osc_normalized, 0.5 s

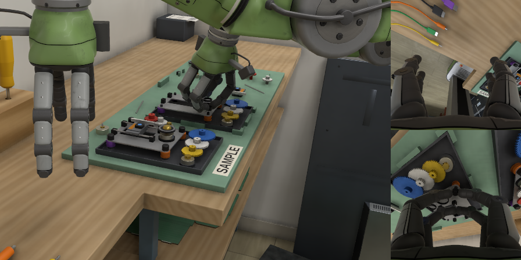R 425 -20 44, 24 -10 -97, 38 92 0, 8, tips 18 -12 131, 18 11 131, -18 7 130, -18 -6 130. L 434 404 143, 0 0 -100, 51 -86 0, 126, tips 18 74 147, 18 -74 147, -18 -74 147, -18 74 147. Base. Camera 121 814 374, 32 -86 -40, -92 -38 6

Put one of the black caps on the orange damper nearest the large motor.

[-0.001, 0.003, -0.039, 0.000, 0.000, 0.000, 1.00, 0.000, 0.000, 0.000, 0.000, 0.000, 0.000, 0.000, 0.000, 0.000, 0.000, 0.000, 0.000, 0.000, 0.000, 0.000, 0.000, 0.000, 0.000, -1.00, 0.000, 0.000, 0.000, 0.000, 0.000, 0.000, 0.000, 0.000, 0.000, 0.000, 0.000, 0.000, 0.000, 0.000, 0.000]
